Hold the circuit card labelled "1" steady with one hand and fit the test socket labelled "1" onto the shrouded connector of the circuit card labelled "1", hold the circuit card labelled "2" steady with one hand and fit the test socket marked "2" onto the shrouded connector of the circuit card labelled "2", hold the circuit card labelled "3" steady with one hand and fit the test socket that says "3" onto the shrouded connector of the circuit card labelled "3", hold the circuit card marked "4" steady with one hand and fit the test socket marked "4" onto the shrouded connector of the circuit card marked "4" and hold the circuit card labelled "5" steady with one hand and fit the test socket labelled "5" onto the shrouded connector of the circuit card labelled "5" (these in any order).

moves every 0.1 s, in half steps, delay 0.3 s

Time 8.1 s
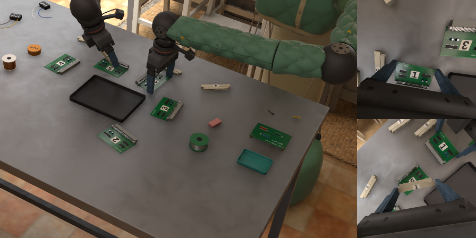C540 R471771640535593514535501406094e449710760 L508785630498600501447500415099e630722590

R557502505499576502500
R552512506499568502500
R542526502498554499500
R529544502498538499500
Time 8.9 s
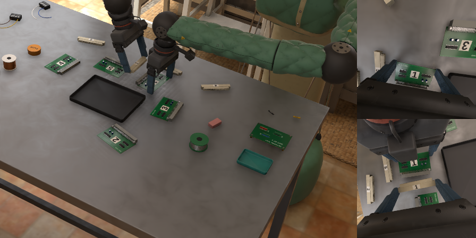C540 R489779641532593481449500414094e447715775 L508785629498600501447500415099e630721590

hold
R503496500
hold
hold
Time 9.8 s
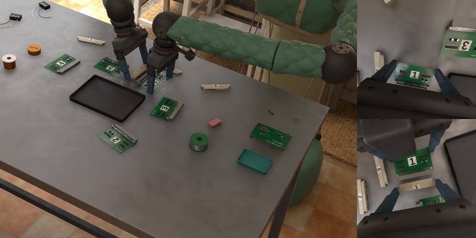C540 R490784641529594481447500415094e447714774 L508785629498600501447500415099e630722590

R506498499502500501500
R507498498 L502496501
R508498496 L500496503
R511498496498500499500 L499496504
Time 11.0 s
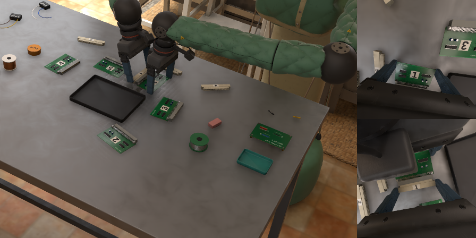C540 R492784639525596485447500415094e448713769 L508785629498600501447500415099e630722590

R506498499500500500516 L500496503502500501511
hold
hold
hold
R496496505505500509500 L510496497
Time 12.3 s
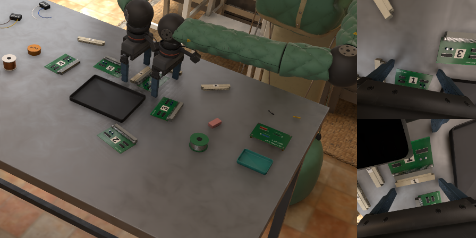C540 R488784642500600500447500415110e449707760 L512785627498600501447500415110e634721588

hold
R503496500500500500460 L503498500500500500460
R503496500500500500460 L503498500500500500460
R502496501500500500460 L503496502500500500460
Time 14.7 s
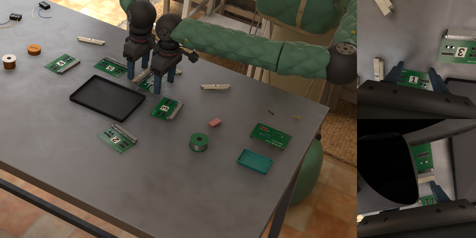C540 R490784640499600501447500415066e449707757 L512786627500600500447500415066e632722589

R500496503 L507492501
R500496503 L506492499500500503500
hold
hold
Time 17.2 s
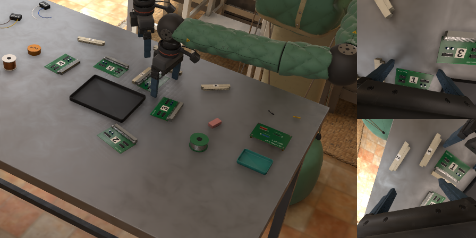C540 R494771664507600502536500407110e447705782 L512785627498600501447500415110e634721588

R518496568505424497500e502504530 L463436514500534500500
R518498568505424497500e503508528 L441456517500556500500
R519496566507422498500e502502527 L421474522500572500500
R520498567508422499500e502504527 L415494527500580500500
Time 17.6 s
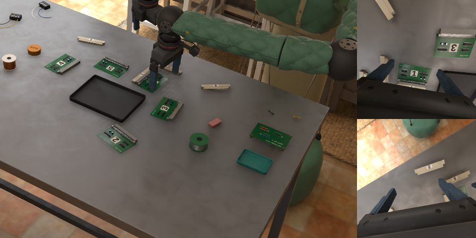C540 R497771679507599510582500443110e448705792 L509776628498600501438500421110e629715590

R524496566508424499500e504504521 L416496525499580502500
R528496564507424501500e503504525 L419496525500580503500
R533496557506422502500e503502515 L418496526502580501500
R540496524506424502500 L422498524499574502500
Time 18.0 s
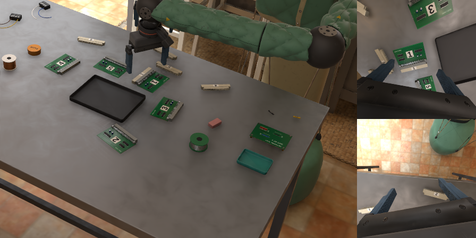C540 R501771694500599517600500498110e449705799 L492772633500600502406501465110e612713599

R541498487506424502500 L428504522499568502500
R535498453506422505500 L442516515499558502500
R523496436506424505500e492492411 L457526512499544502500
R518496433503424505500e497488421 L475528508499526502500
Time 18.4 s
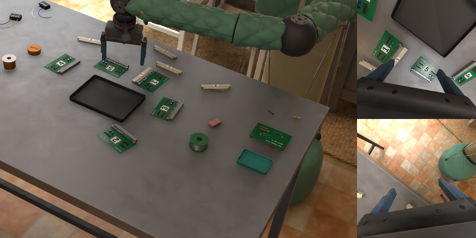C540 R508771702488598517584500555110e448705796 L474771638501600502403500522110e596714612

R515496433503424505500e498490432 L491522505499512502500
R513496436501426506500e502494443 L500510503e485510516
R511496432501422506500e501496454 L502504504
R509496431499422507500e502496458 L502498501
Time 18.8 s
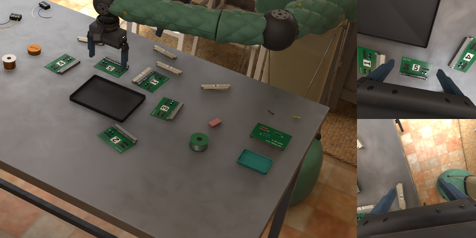C540 R512771689476596511540500592110e448702777 L465777641502600502413500549110e590717618

R508498432498424506500e504500470
R507498431498422506500e501500483
R507498434496424505500e502502488
R507496437495430503500e500502497
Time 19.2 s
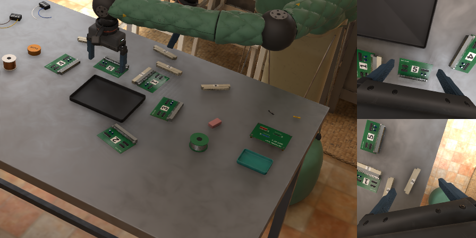C540 R514771674469595495482500598110e448700767 L465779641501600502413500550110e589716618

R506498441495434503500e499504502
R506510451495444503500e500514500
R503514464496458502500
R505522478499472502500
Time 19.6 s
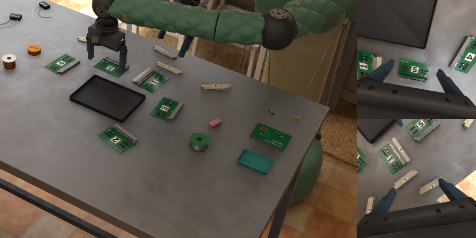C540 R515772659475594476432500573110e448700765 L465779641501600502413500549110e589717618

R503520490499486502500
R504512495
hold
hold
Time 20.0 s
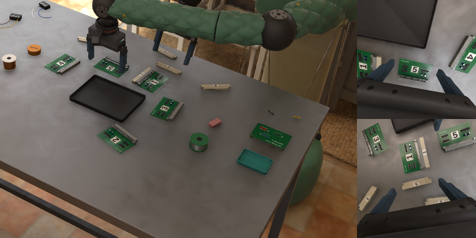C540 R515776652481593469414499551110e448702764 L465779641501600502413500549110e589716618

R502496501
hold
hold
hold
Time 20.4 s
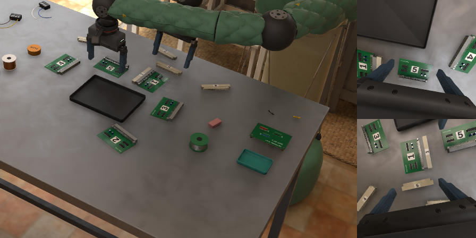C540 R515777651481593468414500550110e448702764 L465779641501600502413500549110e589716618

R503508500500498500500 L504508501
R503520502 L506518502
R503526502 L504524501
R502524501 L503524500
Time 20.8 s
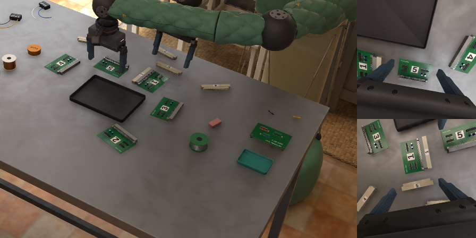C540 R515778651481593468413500550110e448703764 L465780641501600502413500549110e589717618

R503518500 L504516501
R504508501 L503506502
R504502501 L503500502
hold
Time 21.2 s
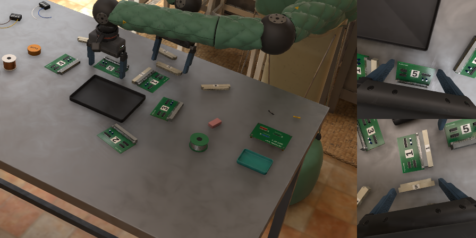C540 R515783651481593468413500550110e448706764 L465785641501600502413500549110e590720618

hold
hold
R502496501500500500470 L503498500500500500470
hold
hold
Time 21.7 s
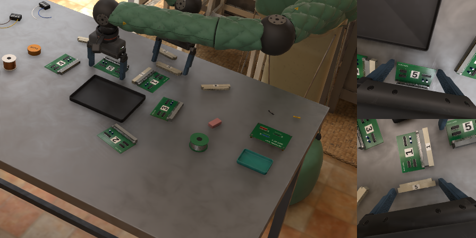C540 R515784651481593468413500550110e448706764 L465786641501600502413500549110e589721618

hold
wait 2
R503488500 L503488502
R502472501 L504472501
R491456505500498500500e497482523 L510464503500490500500
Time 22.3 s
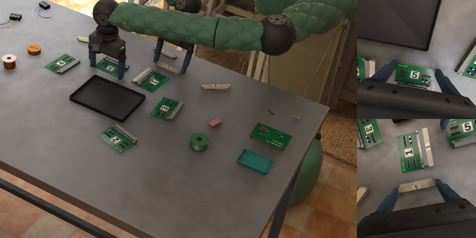C540 R515784651482593468413500550094e448706764 L465786641501600502413500549099e590721618

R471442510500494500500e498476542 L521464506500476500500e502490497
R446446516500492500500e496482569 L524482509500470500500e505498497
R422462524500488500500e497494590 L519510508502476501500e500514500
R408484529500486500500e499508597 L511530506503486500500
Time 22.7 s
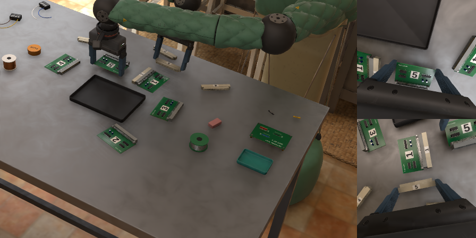C540 R513778652482593468413500548094e448702769 L466781641501600502410500545099e591718616

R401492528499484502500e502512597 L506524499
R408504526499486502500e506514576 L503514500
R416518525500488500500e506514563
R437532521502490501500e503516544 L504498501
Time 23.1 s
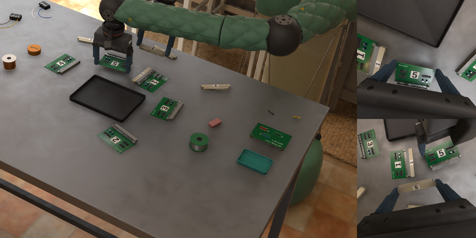C540 R495771658486593466408501540094e448701790 L469784643501600503405500530099e593720615

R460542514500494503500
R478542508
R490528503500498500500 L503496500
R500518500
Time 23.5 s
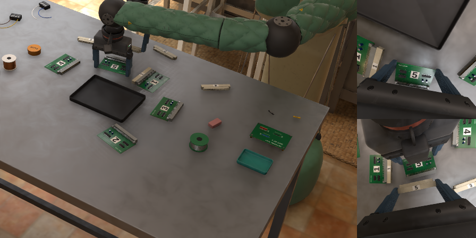C540 R478777662489593465405500531094e449705801 L469786643501600503405500530099e593720614

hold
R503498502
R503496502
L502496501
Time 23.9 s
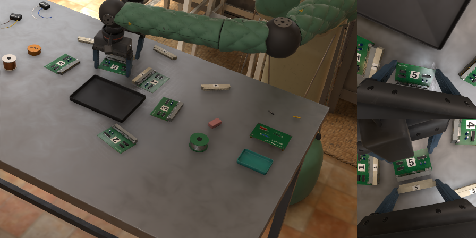C540 R476784663489593465405500530094e449706802 L469786643501600503405500530099e593720614

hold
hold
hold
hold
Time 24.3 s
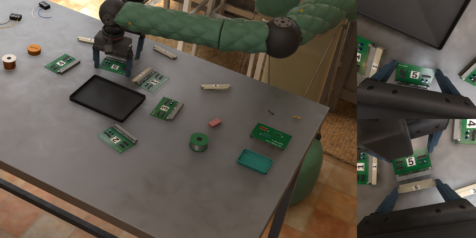C540 R476784663489593464405500530094e449706802 L469786643501600503405500530099e593720615

hold
hold
hold
R503496500500500500516
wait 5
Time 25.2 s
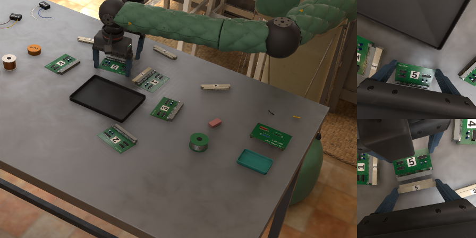C540 R476784663489593464405500530110e449706802 L469786643501600503405500530099e593720615

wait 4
R503498502500500500470
hold
R503496500
R503496500
hold
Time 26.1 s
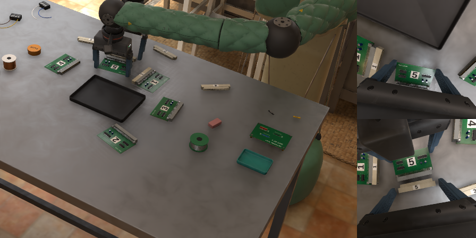C540 R476784663489593464405500530104e449706802 L469786643501600503405500530099e593720615

hold
R501496498 L504494501
R501494496499502502500
R502494494
hold
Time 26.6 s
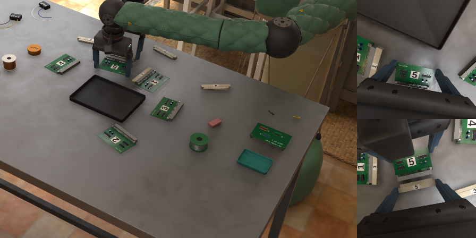C540 R476784663489593465405500530094e449706802 L469786643501600503405500530099e593720614

hold
hold
R501496496
R500496490
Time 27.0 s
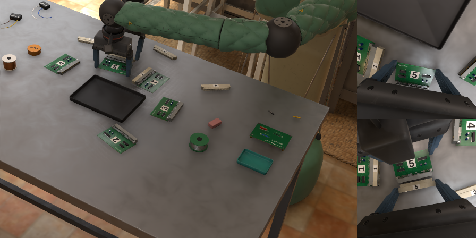C540 R475783662488593464405500531094e449706801 L469785643501600503405500530099e593720614

R500496490500498500500
R501496493
R501496493 L503496505
R500496490 L504496508500500500500
R499498489496500502500 L504496511
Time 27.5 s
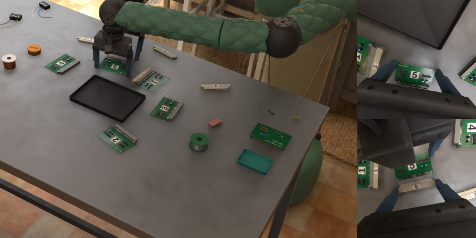C540 R475783661489593464405500530094e449706799 L469785642501600503405500530099e593720614

R499496489 L504496514
R501494493 L504496514
R502494497497502500500 L504496511
L504498508
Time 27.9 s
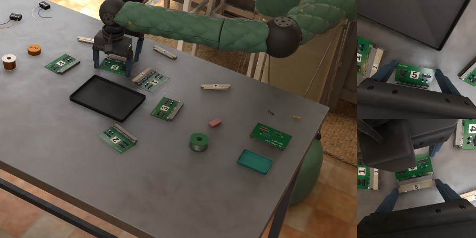C540 R475784660489593465404500530094e449706798 L469785642500600501405500530099e593720614

R501496498499500502500
hold
hold
R502494497497500500516 L503496505500500500511
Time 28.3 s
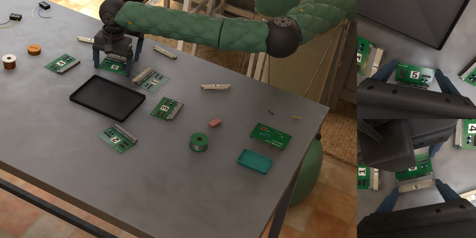C540 R475784660489593465405500530094e449706798 L469786642501600502405500530099e593720614

hold
hold
hold
R503498502506500499500 L501496498
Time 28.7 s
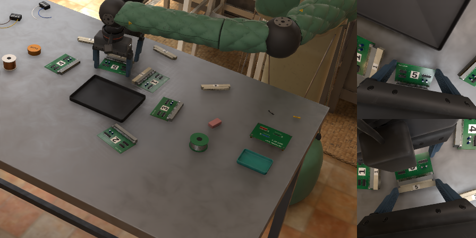C540 R475783659489593464405500530110e449706799 L469785643501600502405500530110e593720614

R506500512526500493500 L499496489
R508500522547500486500e494482431 L496494479
R509498520548498485500e495480427 L497494478
R509496517540498488500e496486438 L498494483
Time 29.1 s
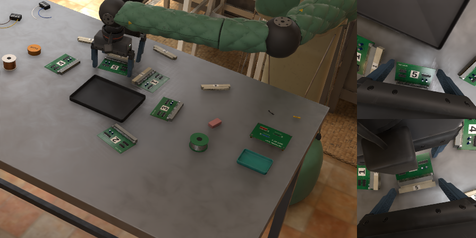C540 R475784661491596472405500530110e448705795 L469785642501600502405500530110e593720615

R506494512522500495500 L499494492499498502500
hold
R502496504
hold
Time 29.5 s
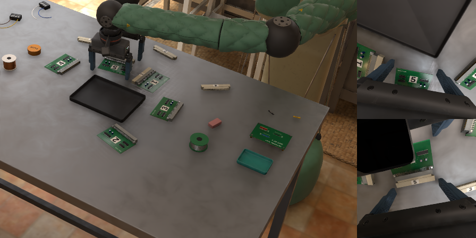C540 R476784664500600500404500529110e448701785 L468785638500600502405500530110e593719615

L503496500
hold
R503496500
hold
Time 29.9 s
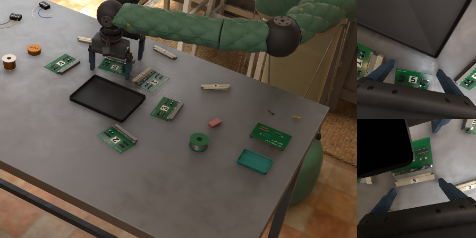C540 R476784664500600500404500529110e448701785 L468785638500600502404500529110e593720615

L503496500
L503496500
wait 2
R503498500500500500460 L503496502500500500460
R503498500500500500460 L503496502500500500460
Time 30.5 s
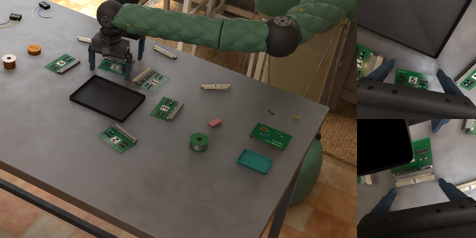C540 R476784664500600500404500529110e448701785 L468785638500600502404500529110e593720615

R504496501500500500460 L503496500500500500460
R504496501500500500480
L502496501500500500478
hold
R501496498 L505498504
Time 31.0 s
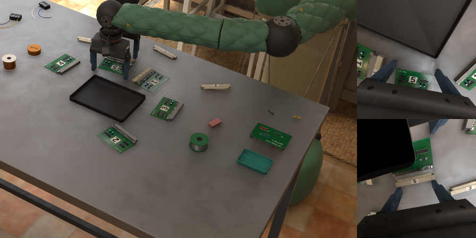C540 R476784664500600500404500529070e448702785 L468785638501600502404500529078e593720615

R500496497 L506502505
R501498493 L505502507
R500498490 L505500509
R498498486497500500500 L506498515503500500500
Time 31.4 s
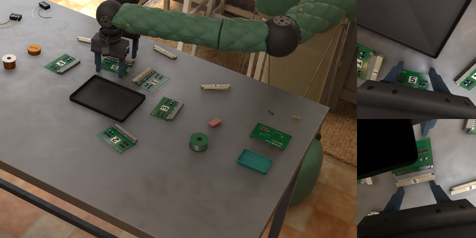C540 R476784664500600500404500529066e448702784 L468785638501600502404500529067e593720615

R497498482493500502500 L507498521506502499500
R495500478 L507498526507502498500
R494500475493500502500 L508500529507502498500
R494500472492500504500 L508500532510502497500
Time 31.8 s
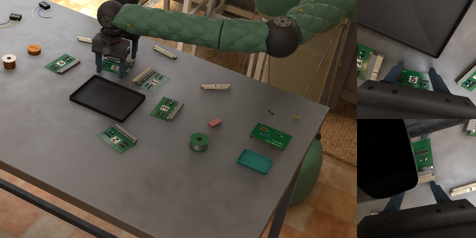C540 R476784663500600500404500529067e448702783 L468786638500600502404500529067e593720615

R493502474 L509500533
R493502474 L508500535
R493502474
R493500479 L505498532510504497500
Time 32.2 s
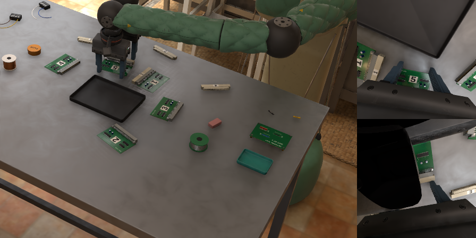C540 R476784662500600500404500528067e448702782 L468786638501600502404500528067e593720615

R497498488493504502500 L503498522506504499500
R500494497496502502500 L502496514504502498500
R503494502496502502500 L501494508504502498500
R503494505496502502500 L500492503
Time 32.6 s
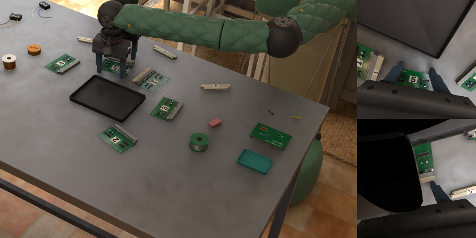C540 R476784662501600501404500529067e448702782 L468786638500600500404500529067e593720615

R505494504499500502500 L503492500503500500500
hold
hold
hold
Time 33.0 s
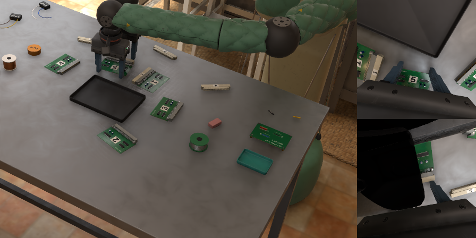C540 R476784663500600500404500529066e448702783 L468785638501600501405500530067e593720615

hold
R503478502499500502540 L503476500500500500540
R510460503497502500540 L502454494499502502540
R531446509492508501540e501486511 L507438472499504502540e494472501
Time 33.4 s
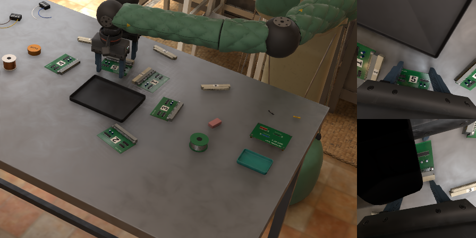C540 R476784663500600500404500529066e448702783 L468785638501600502404500530067e593720615

R553442517485514506529 L510436446499508502535
R577456526480522509500 L512452412497514500500
R597476529473526512500 L512476389496518502500
R600494532472528513500e502510514 L513494378496520502500e505500497
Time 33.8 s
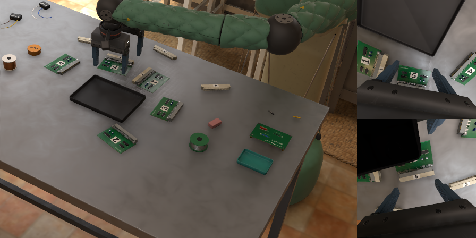C540 R480776664499600496406500533107e448699788 L468776634500600501405500532106e595714613

R593502528476526514500e497508498 L515498376496520502500
R578510524481522511500e498512480 L513496378495518503500
R563518520485516509500e497514475 L515494376495518503500
R540522514491510505500 L516496377495520503500
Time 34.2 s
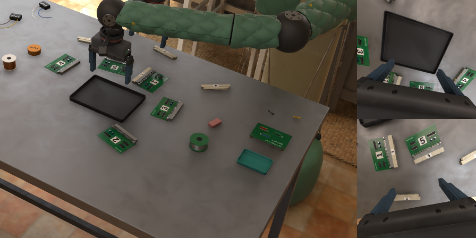C540 R502772671484596476415499553110e448700791 L471771606499600499411500546110e599711609

R519518508495506503500 L515496379495520503500
R509512505 L514498383495518503500
R504502501 L513502398495516503500
L513514416495514503500
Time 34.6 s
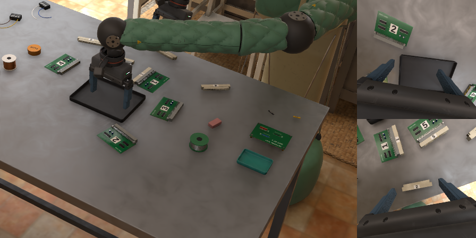C540 R511776674478593470421500561110e448702787 L473771581497600496418500558110e599711608

L513524439496510502500
L510526465496506502500
L508522486
L506510499
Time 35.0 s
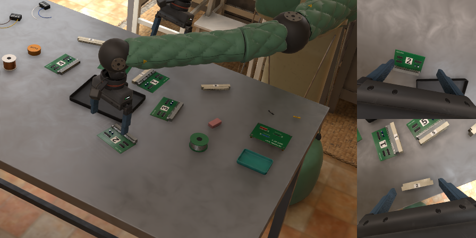C540 R511777674477593470421500561110e448703787 L474774560495600494426500567110e596714612

L503502502
R504498501
hold
hold
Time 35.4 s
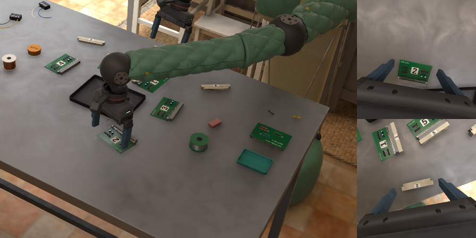C540 R511777674477593470421500561110e448703787 L475778556494600493427500568110e595716612

hold
R503508500500498500500 L508508506
R502520501 L509520507503500500500
R502524501 L509526505
